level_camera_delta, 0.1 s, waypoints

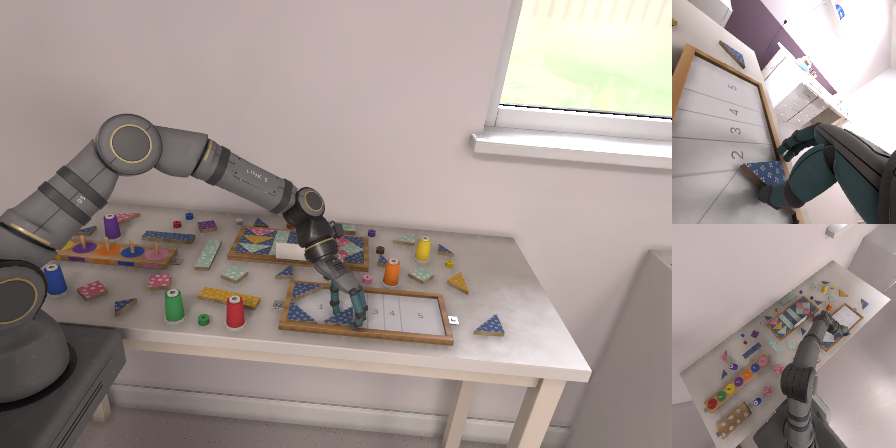R 57 544 686, 8 99 -9, 64 -12 -76, 43, tips 12 11 105, 20 67 106, 5 67 105. Base. Camera 567, 3 46 89, 100 -7 0

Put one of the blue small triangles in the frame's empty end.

R500500500501500499501t500500500i500499500m500499500 B500500500
